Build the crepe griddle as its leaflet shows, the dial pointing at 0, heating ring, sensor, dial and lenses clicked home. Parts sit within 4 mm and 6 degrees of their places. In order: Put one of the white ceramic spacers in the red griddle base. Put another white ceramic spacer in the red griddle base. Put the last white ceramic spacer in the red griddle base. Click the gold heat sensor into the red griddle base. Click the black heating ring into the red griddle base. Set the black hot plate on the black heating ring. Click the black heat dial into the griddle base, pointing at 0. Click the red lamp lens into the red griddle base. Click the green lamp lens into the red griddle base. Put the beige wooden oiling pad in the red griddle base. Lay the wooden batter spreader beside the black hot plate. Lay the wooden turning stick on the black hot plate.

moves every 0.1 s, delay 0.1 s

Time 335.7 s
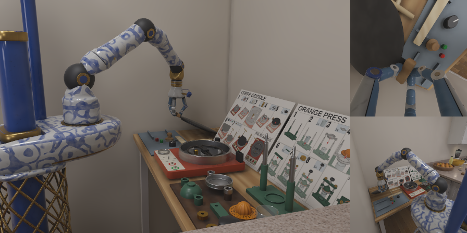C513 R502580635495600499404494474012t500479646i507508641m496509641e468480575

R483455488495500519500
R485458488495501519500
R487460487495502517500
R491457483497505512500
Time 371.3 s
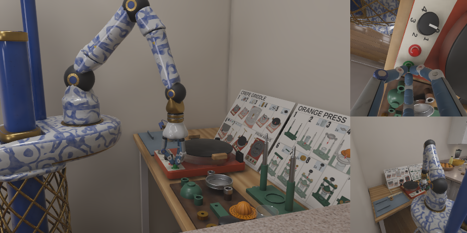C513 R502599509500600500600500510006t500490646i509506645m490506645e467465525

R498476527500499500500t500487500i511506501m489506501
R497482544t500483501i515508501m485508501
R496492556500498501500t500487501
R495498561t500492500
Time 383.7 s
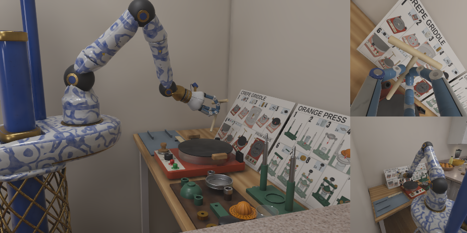C513 R548565577588539528539476411006t500484646i506506643m493506643e472470526

R502510493519506489500
R501512497514503492500e521538487
R500509500508501496500e512524492
hold
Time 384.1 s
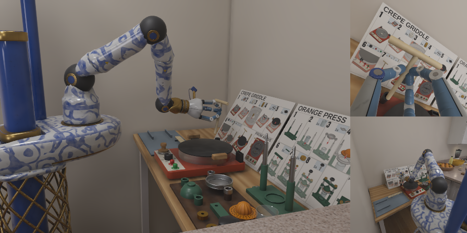C513 R550568573595515527527500404006t500484646i506506643m493506643e483488517

R500501500500500499500
hold
hold
hold
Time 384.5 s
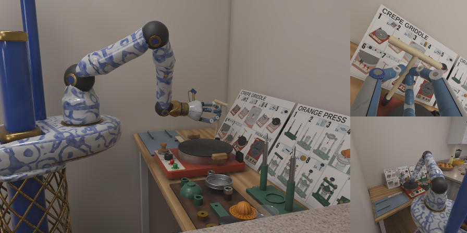C513 R550568573595514527527500404006t500484646i506506643m493506643e484489517

hold
R503504500500502499500
R505509500500504499500
R506511501
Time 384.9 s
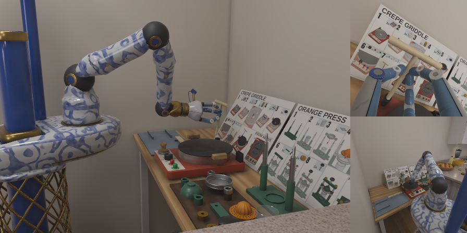C513 R551569573596513525525500403006t500484646i506506643m493506643e485491519

R505510502
R499509500500500496500
R494506498501500493500
R495503499502500495500
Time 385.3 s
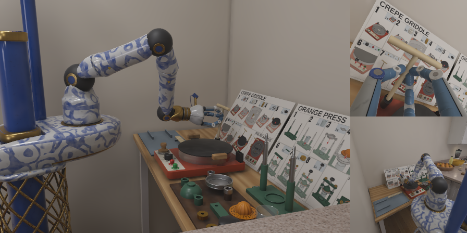C513 R552573573597511523524499403006t500484646i506506643m493506643e487496519

hold
hold
R496508499501501496500
R492516498502502492500
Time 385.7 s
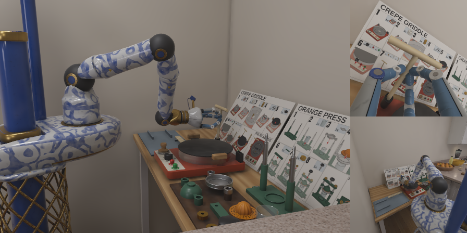C513 R551574573597506524524500403006t500484646i506506643m493506643e489499519

R494519499502502494500
R498516499501502497500
R499509500500501499500
hold
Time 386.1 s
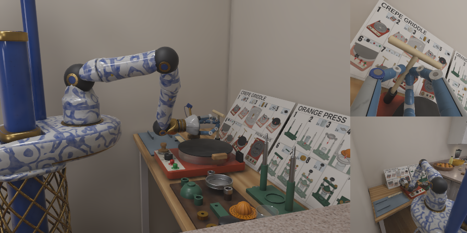C513 R549581572598498521521500402006t500484646i506506643m493506643e492511521

hold
R499500499t500509496
R498500499t500502498i503499500m497499500
R496500499t500489500i516507503m484507503
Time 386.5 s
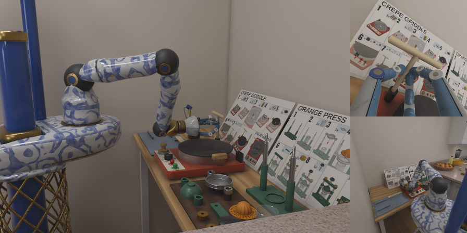C513 R548581572598498521521500402006t500484646i506506643m493506643e493512522

R495500498t500480501i524512504m476512504
R492498497t500479501i523512503m478512503
R488495496t500487501i514508501
R483490496i506503500
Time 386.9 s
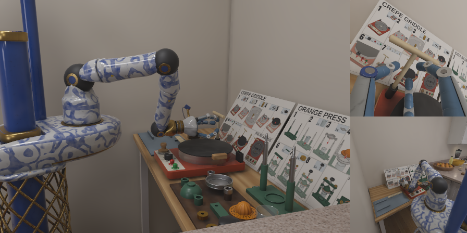C513 R545581571598498521521500402051t500465646i528517647m472517647e492511521

R482487496499500501500t500499500
R485492502493499504500m499500500
R489499509486497508500
R490503514481495511500
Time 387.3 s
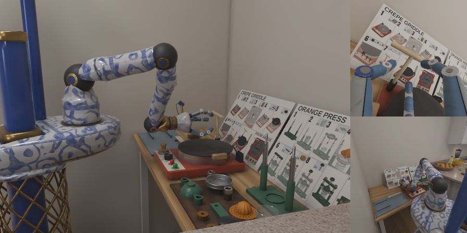C513 R538577571598502521522496402058t500463647i532518647m468519647e491506520

R488504516479493513500
R487505517478492514500
R487506518478491514500
R487506518479491514500
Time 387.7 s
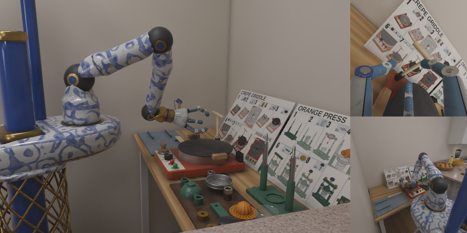C513 R533580579592530527536469412058t500463646i532518647m468518647e484487530

R487506517480490514500
R488505517480489515500
R488505517481488515500
R487506517484486516500
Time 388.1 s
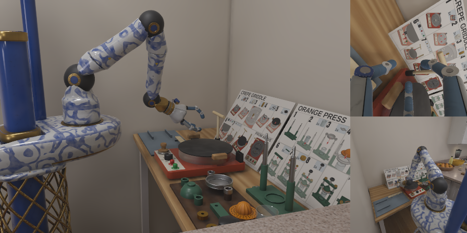C513 R527584586578556527557454432058t500463646i532518647m468518647e475473539

R488506517486484516500
R489507516486483516500
R489508516486483516500
R489508515486484516500
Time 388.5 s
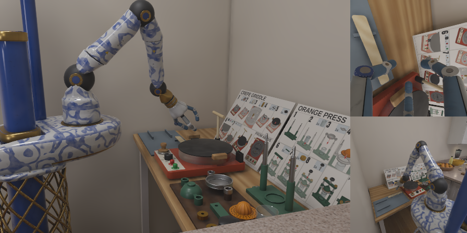C513 R521587593559576529578456455058t500463646i532518647m468518647e469467544

R489509515486485516500
R490510515486485515500
R492510515485485514500
R493512513483485513500
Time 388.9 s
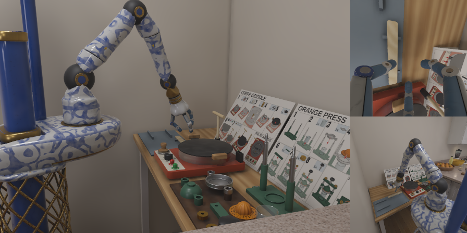C513 R515592601530593522595472487058t500463646i532518647m468518647e457467571

R494514511481485511500
R496516508481486509500
R497517506481486508500
R498515503486488508500
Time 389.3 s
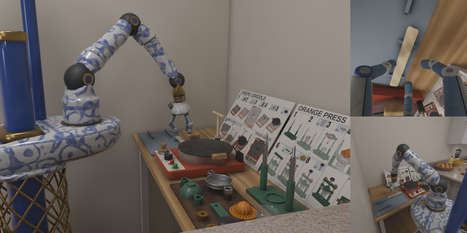C513 R512599605511599500598489515058t500463646i532518647m468518647e452479591

R499512501492491508500
R500506499497495505500
R500502500
hold
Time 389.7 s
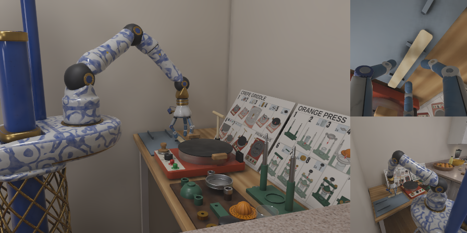C513 R512603605503599490596500527058t500463646i532518647m468518647e454484593

hold
R501512499t500502500i498498500m502499500
R502522499t500508500i493496500m507496500
R502517500t500512500i490494500m510494500
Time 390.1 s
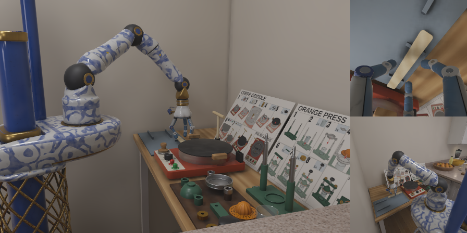C513 R512606605503599490596500527056t500464646i531518647m469518647e456488594

R500506500t500512500i490494500m510494500
Rt500502499i496498499m504498499
Rt500504498i494496497m506496497
R500501500t500507496i491494495m509493495
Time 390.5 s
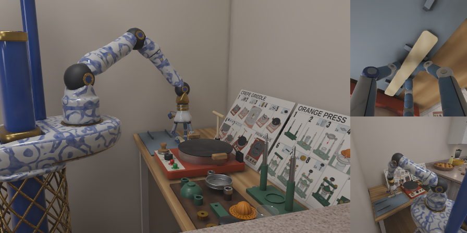C513 R512609605503599490596500527038t500473647i523514647m477514647e457489594

R500499500t500508497i492494497m507494497
R500494500t500509497i495494498
R500487500500501499500t500510497i498494499m502495499
R500474500503506496500i499494499m500495499
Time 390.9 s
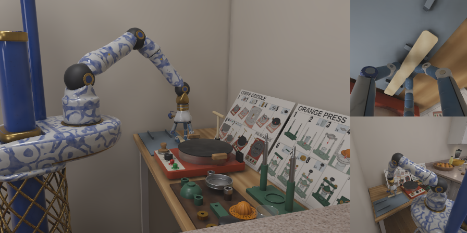C513 R512608605503599490596500527030t500473646i517512644m483512644e456488594

R500462499507511492500i499493499m499495500
R500452496513515491500
R502448493517517492500
R508452484518518491500
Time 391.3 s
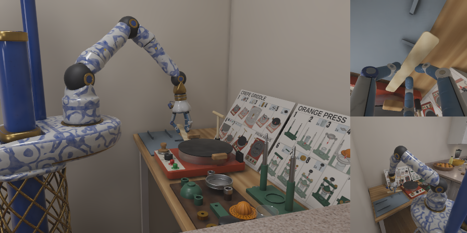C513 R512593605512599501599488512030t500473646i518512645m483512644e449474588

R514461475517519489500t500508497i499492498m498494499
R520472466515519487500
R524482460513518486500
R522490463509515488500i500492498m498495500
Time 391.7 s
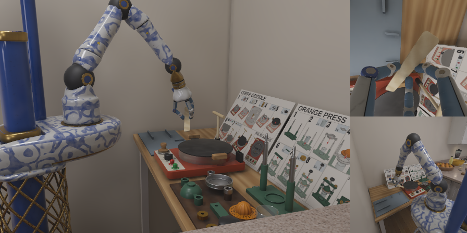C513 R519575595532593520594472478030t500473646i518512645m483511644e446458568

R517494469506512491500
R514496475505510492500
R517495472506511491500
R523493464509515488500e516506447
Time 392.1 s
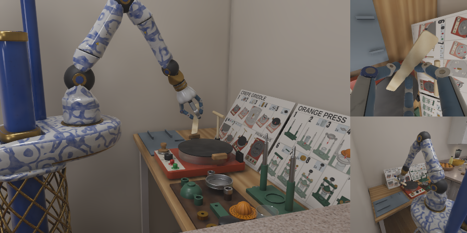C513 R528572581550584521582462457031t500472646i519511645m482511645e453455546

R528491458512517486500e514510447
R530491456514517486500e513515444
R530492453516516487500
R530492452519514488500
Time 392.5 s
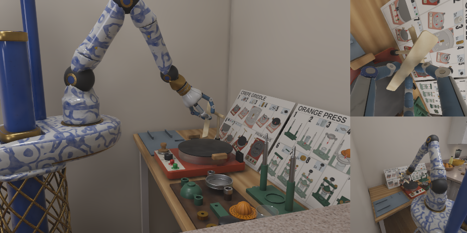C513 R540568563570570518560457433031t500472646i519511645m482511645e459459523

R530493452521512488500
R531494452522510487500
R530496453523508487500
R528500455524506488500e488568423
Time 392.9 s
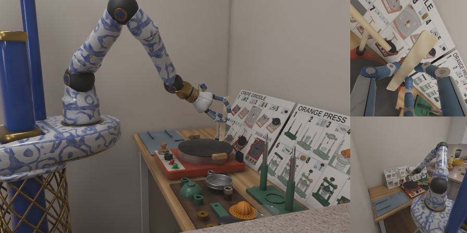C513 R555563539586547521536474411031t500472646i519511645m482511645e459477487

R524505460523505489500e484575432
R516511473519504490500e488568454
R507515487513502493500e494552474
R502511496506501497500e497530487
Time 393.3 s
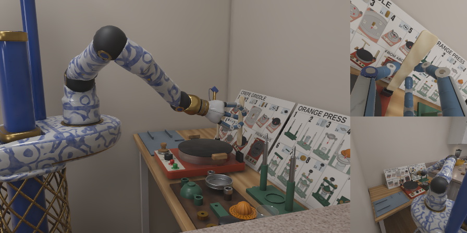C513 R564564525593528525528496404031t500472646i519511645m482511645e454499468

Re499511496
hold
hold
hold
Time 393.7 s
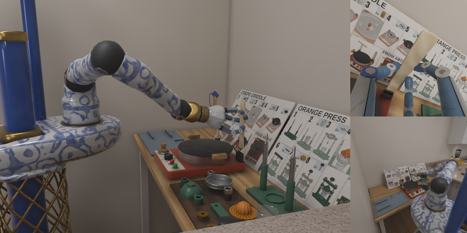C513 R564567524594524526526500404031t500472646i519511645m482511645e454506465

hold
R500501501
hold
hold
